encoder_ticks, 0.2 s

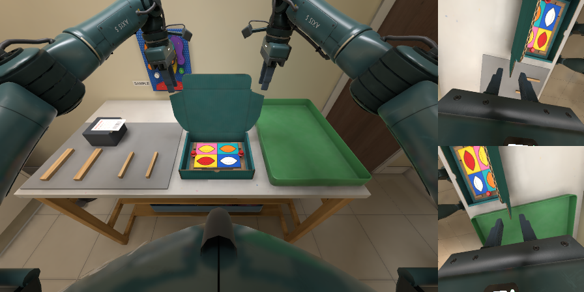R joints 98 12 -72 40 -97 105 -62, 623 -150 275, 2 8 -100, 100 0 2, 35. L joints 98 13 -75 38 -93 104 -64, 623 158 265, 0 -11 -99, -100 0 0, 35. Torso joints 370. Base. Head 0 46. Camera 110 0 499, 70 0 -72, 0 -100 0
3160,2190,1226,2498,947,3242,1340,35,3158,2201,1200,2485,986,3229,1321,35,370,0,0,2048,2047,2569

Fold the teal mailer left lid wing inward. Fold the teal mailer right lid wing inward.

3156,2194,1226,2507,947,3239,1345,35,3154,2204,1200,2494,985,3226,1326,35,370,0,0,2048,2047,2568
